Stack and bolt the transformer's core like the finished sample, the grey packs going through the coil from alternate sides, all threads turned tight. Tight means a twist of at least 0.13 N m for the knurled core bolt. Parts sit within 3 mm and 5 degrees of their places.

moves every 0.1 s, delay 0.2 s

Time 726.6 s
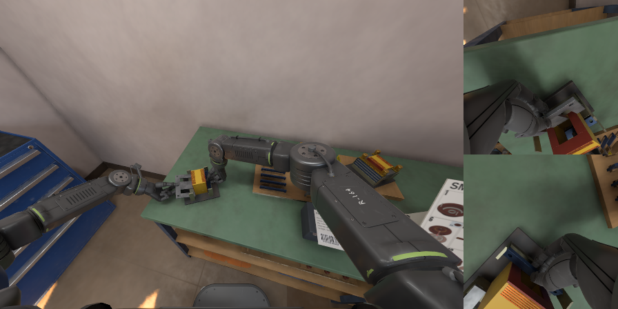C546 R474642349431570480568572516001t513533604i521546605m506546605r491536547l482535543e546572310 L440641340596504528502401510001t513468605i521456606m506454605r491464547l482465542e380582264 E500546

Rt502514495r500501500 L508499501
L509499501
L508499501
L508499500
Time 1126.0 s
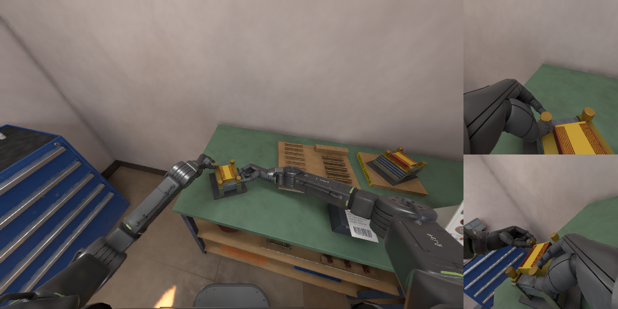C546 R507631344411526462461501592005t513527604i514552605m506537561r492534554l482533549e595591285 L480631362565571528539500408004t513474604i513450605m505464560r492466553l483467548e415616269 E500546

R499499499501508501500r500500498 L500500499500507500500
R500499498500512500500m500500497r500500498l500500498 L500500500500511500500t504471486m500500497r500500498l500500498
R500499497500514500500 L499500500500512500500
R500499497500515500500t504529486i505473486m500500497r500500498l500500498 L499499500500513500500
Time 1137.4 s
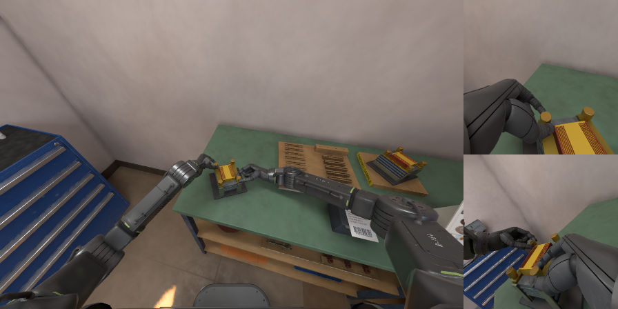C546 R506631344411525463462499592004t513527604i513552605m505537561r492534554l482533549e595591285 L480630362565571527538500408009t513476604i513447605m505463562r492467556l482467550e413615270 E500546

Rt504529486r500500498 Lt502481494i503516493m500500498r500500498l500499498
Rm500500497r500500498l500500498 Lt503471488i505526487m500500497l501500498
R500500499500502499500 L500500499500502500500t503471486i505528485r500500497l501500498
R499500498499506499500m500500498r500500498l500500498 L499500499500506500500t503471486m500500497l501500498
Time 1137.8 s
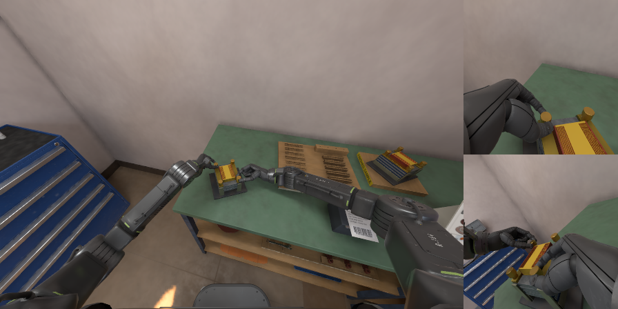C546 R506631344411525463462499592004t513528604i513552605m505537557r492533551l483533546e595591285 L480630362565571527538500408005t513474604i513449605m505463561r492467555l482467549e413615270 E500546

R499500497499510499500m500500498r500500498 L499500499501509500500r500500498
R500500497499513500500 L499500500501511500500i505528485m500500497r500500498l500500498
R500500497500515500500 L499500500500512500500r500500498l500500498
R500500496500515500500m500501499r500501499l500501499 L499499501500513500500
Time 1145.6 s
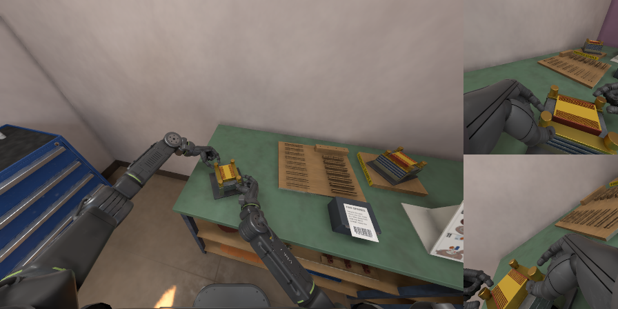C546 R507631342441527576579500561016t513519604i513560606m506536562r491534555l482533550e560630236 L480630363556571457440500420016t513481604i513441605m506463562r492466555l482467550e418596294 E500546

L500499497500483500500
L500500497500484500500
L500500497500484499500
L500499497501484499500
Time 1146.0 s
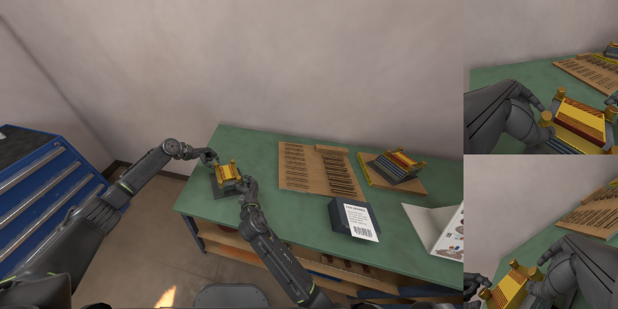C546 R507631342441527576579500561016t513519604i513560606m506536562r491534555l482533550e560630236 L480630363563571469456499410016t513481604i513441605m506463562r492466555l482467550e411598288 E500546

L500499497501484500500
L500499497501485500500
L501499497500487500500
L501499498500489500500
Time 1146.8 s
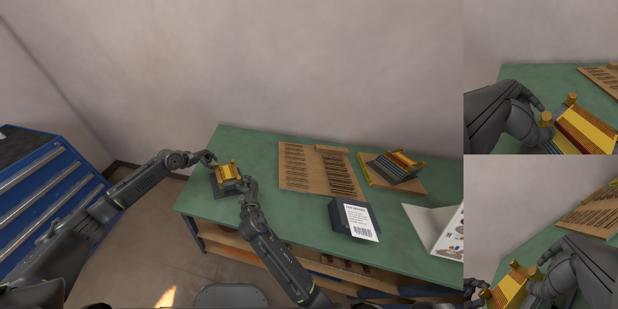C546 R507631342441527576579500561016t513519604i513560606m506536562r491534555l482533550e560630236 L480630362570571490486500401016t513481604i513441605m506463562r492466555l482467550e404600281 E500546

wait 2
Lt500496500i500503500
hold
Lt500496500i500503500
Lt500496500i500503500
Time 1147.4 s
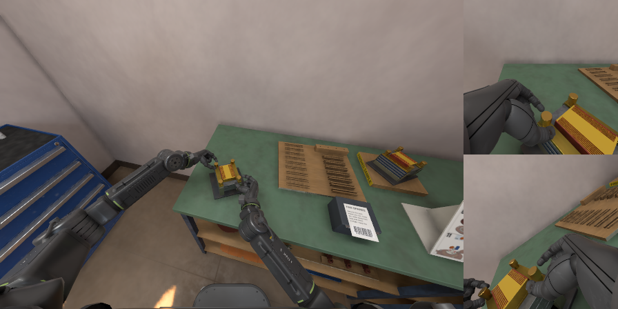C546 R507631342441527576579500561016t513519604i513560606m506536562r491534555l482533550e560630236 L480630362570571492488500401016t513480604i513441605m506463562r492466555l482467550e403600281 E500546

Li500503500
Lt500497500i500503500
Lt500497500i500503500
Lt500501500i500503500
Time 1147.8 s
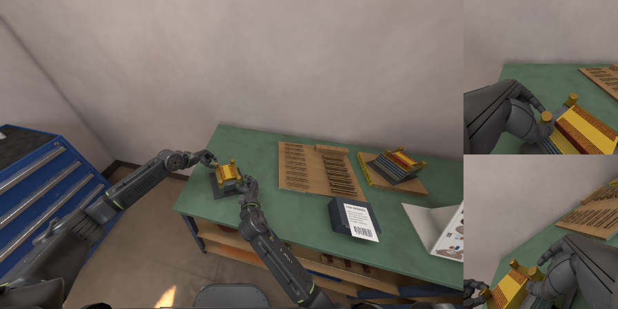C546 R507631342441527576579500561016t513519604i513560606m506536562r491534555l482533550e560630236 L480630362570571492488500401009t513476604i513445605m506463562r492466555l482467550e403600281 E500546

Lt499500500i499500500
Lt500490497i501509497r500500499l501500499
Lt502478492i504520492m500500497r500500497l501500498
Lt504469485i506528485
L501499499500501500500t504471486l501500498
L502498499500504500500i502527485m500500497r500500498l500500498
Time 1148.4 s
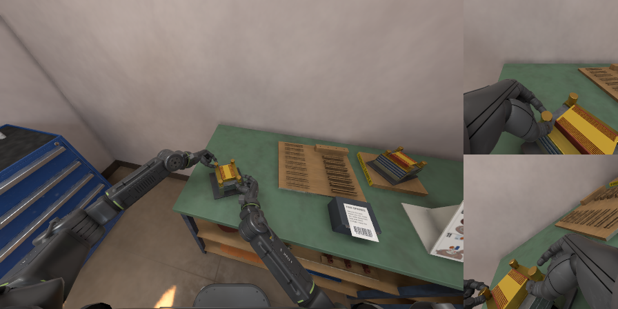C546 R507631342441527576579500561016t513519604i513560606m506536562r491534555l482533550e560630236 L480630362570571492488500401005t513473604i515448605m506463561r492466554l482467549e403600281 E500546

L502498500500508500500r500500498
L501499500500511500500m500500497r500500498l500500498
L502498500500513499500i505527486m500500497r500500498
L502498500500513500500
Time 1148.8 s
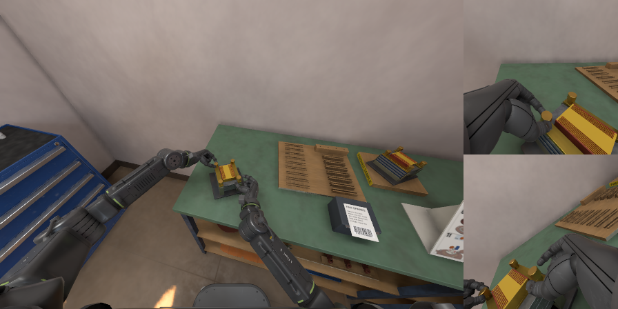C546 R507631342441527576579500561016t513519604i513560606m506536562r491534555l482533550e560630236 L480630362569571488483500401004t512472604i513449604m506463557r492466551l482467547e404600282 E500546

L502498500500513500500t504472486m500500498r500500498l500499498
L502498500501513500500
L502498500501514500500
L502498500500514500500t503471486m500499499r500499499l500499499
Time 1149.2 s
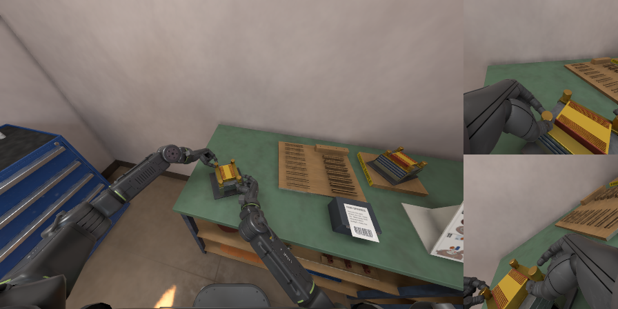C546 R507631342441527576579500561016t513519604i513560606m506536562r491534555l482533550e560630236 L480630362567571477468500405004t514473604i513449604m506463554r492466549l482467545e406599284 E500546

L502498499500515500500
L503498499500515500500
L503498499500515500500
L503498499500515500500r500499499l500499499
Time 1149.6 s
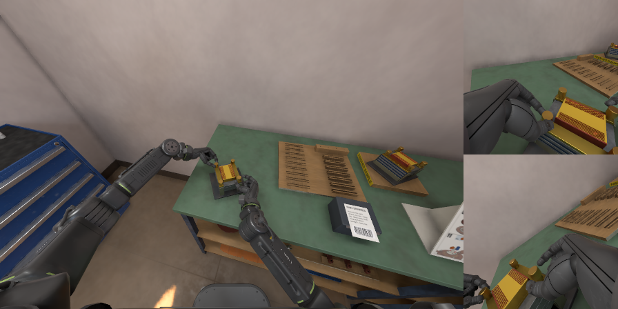C546 R507631342441527576579500561016t513519604i513560606m506536562r491534555l482533550e560630236 L480630363563571467454500411004t515473604i513450604m506462553r492465548l482465544e410598288 E500546

L503498499500515500500
L502498499500514500500
L502498499500513501500
L502498499500511501500
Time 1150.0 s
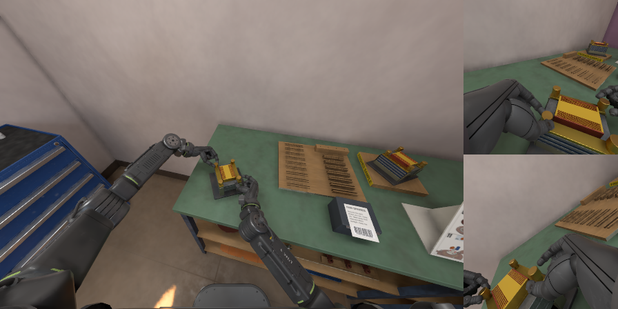C546 R507631342441527576579500561016t513519604i513560606m506536562r491534555l482533550e560630236 L480630363558571459441501419005t516473604i513450604m506462553r492464547l482465543e416596292 E500546

L502498498500508501500t499470486
hold
hold
hold
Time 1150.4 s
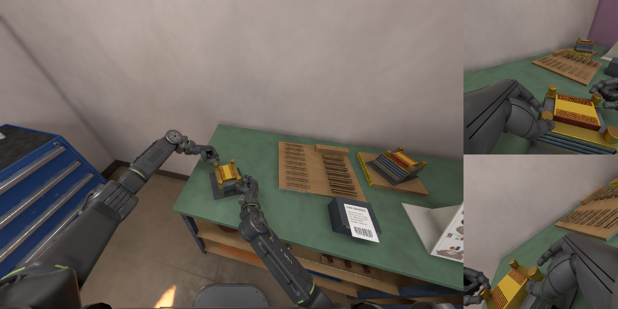C546 R507631342441527576579500561016t513519604i513560606m506536562r491534555l482533550e560630236 L480630363551571451431501428005t516473604i513450604m506462553r492464547l482464543e421593296 E500546

L501499498500500500500
hold
Lt498470485i505525487
hold
Lt498471486i505524488
Lt498485495i502512496
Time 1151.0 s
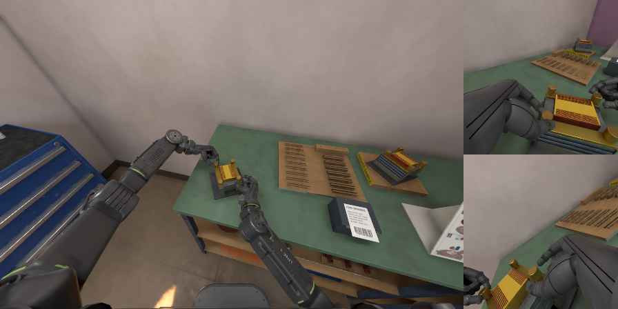C546 R507631342441527576579500561016t513519604i513560606m506536562r491534555l482533550e560630236 L480630363551571451430501428005t517473605i513450604m506462553r492464547l482464543e422593297 E500546

Lt500501500i500500501
Li500499500
Lt500501500i500499500
Lt500501499i500499499
Lt500503500i500498500
Lt498507499i500492500m500500503r500502502l500500502
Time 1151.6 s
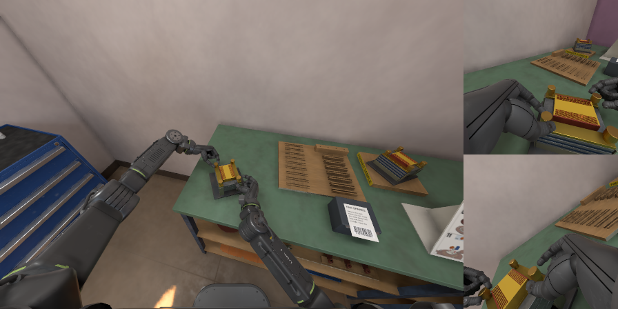C546 R507631342441527576579500561016t513519604i513560606m506536562r491534555l482533550e560630236 L480630363551571451430501428008t516476605i513447605m506462553r492464547l482464543e422593297 E500546

Lt498505500i500492501m500501506r500502505l500502504
Lt497503500i500495501m500502506r500502505l501502505
Li500500501m499501506r500500503l500501503
Li500501500r500500502
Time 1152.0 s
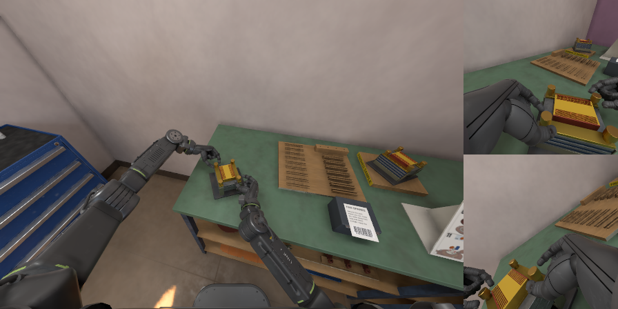C546 R507631342441527576579500561016t513519604i513560606m506536562r491534555l482533550e560630236 L480630363551571451430501428017t515481604i513440605m506463557r492466550l482466545e422593298 E500546

Lr500500502l500500501
Lr500500503l501501503
hold
Lm500500501l500500501
hold
R500498499t500496501i500503500 L500497499t500503500i500496500
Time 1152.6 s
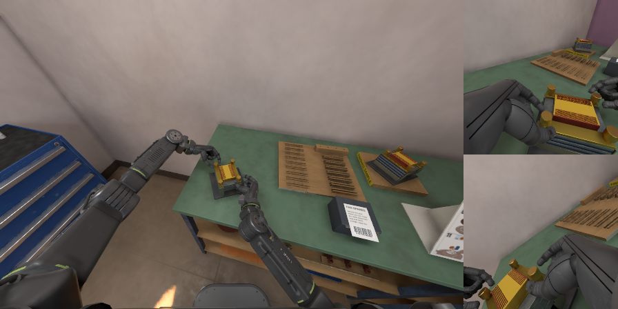C546 R507631342441527576579500561016t513519604i513560606m506536562r491534555l482533550e560630236 L480630363551571451430501428017t513482604i513440605m505464562r492466555l482467550e422593298 E500546

R499493501t500491501i500509500 L500491498500501500500t500509500i500491500
R498486502501500500500t500490500i500510500 L499482497t500510500i500490500l500501501
R502477500e506499512 L495473493e484489500
R508470497e513498511 L489467488e473487496
R518464492e521496507 L481464480
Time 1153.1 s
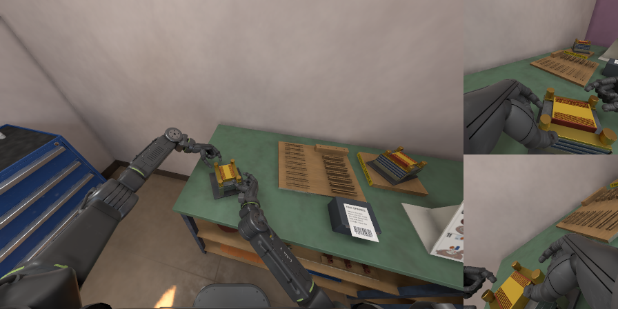C546 R506629343441527576579500561027t513512605i513567606m506536562r491534555l482533550e559630237 L480628363551571451430501429028t513488605i513433605m505464563r492466555l482467550e421593298 E500546

R526461488e525495502 L474462473e456486483
R531460486e528494500 L470462469499500500500e454484479
R531462486e527493500 L470463468e458483479
R528467488e524494500 L473467472
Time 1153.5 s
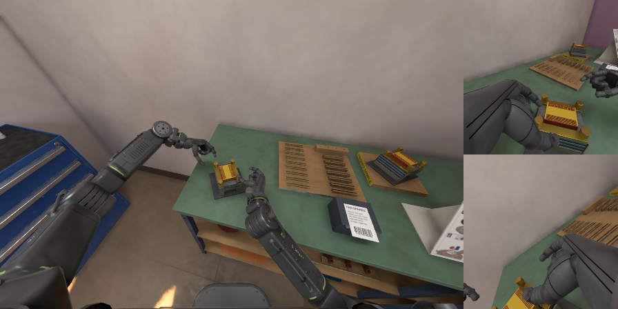C546 R512616340441527576579500561032t513509604i513570606m506536562r491534555l482533550e566629239 L473615356550571451430501429033t513492604i513430605m505464563r492466555l482468551e409589294 E500546

R523472490e520494501 L478472476
R518479492 L483479482
R513485494 L488485488
R507491496 L494492493
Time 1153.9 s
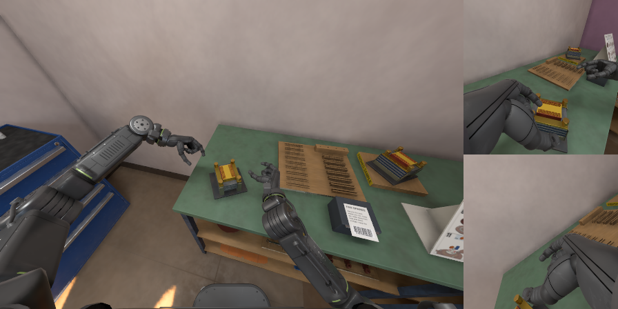C546 R521605337441527576579500561032t513509604i513570606m506536562r491534555l482533550e574627239 L464605348550571451430500429033t513492604i513430605m505464563r492466555l482468551e396584287 E500546

L498496496
R501499499
hold
hold
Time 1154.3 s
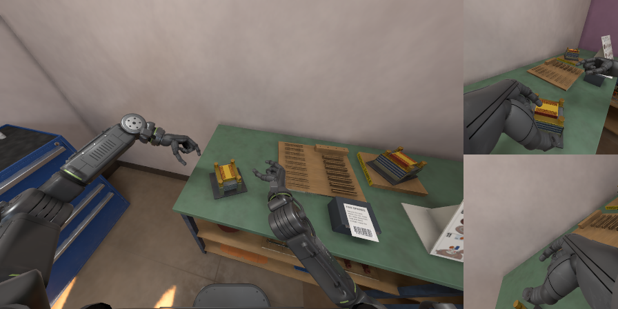C546 R524602336441526576579500561032t513509604i513570606m506536562r491534555l482533550e577626239 L462602345550571450430500429033t513492604i513430605m505464563r492466555l482468551e393582284 E500546

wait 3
R501499499
R502499499
hold
R501500499
hold
hold
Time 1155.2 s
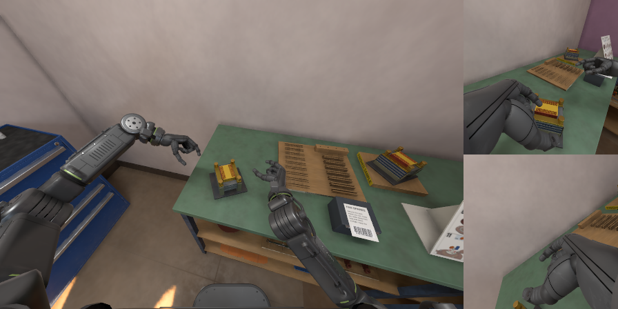C546 R524602336441526576579500561032t513509604i513570606m506536562r491534555l482533550e577626239 L462602345550571450430500429033t513492604i513430605m505464563r492466555l482468551e393582284 E500546

hold
hold
hold
hold
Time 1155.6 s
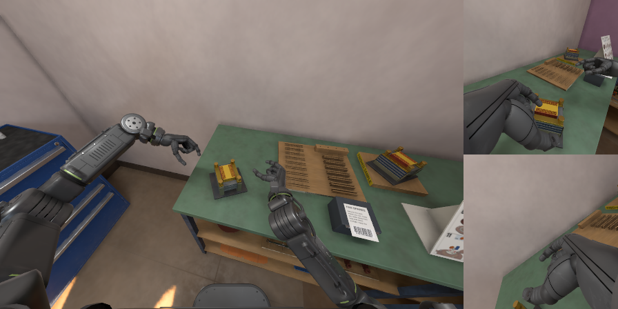C546 R524603336441526576579500561032t513509604i513570606m506536562r491534555l482533550e577626239 L462602345550571450430500429033t513492604i513430605m505464563r492466555l482468551e393582284 E500546

hold
hold
hold
hold
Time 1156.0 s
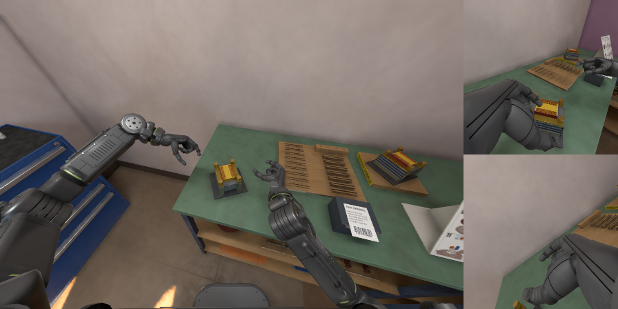C546 R524603336441526576579500561032t513509604i513570606m506536562r491534555l482533550e577626239 L462602345550571450430500429033t513492604i513430605m505464563r492466555l482468551e393582284 E500546

done
